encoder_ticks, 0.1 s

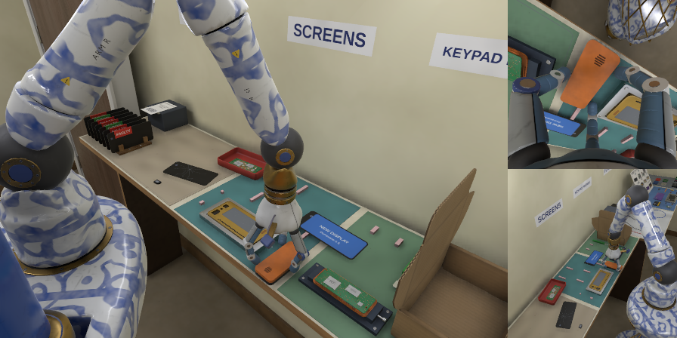R joints 80 35 -5 121 7 24 -129, 95 -385 840, 0 1 -100, 79 61 0, 74, tips 0 -45 147, 39 22 147, -39 22 146. Torso joints 559. Base. Camera -416 -290 1360, 85 -8 -51, -10 -100 -1
2958,2451,1986,3425,2130,2324,582,74,0,-45,147,39,22,147,-39,22,146,559,0,0,2048

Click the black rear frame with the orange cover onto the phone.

2961,2461,1989,3425,2132,2312,581,74,0,-45,147,39,23,147,-39,23,146,559,0,0,2048
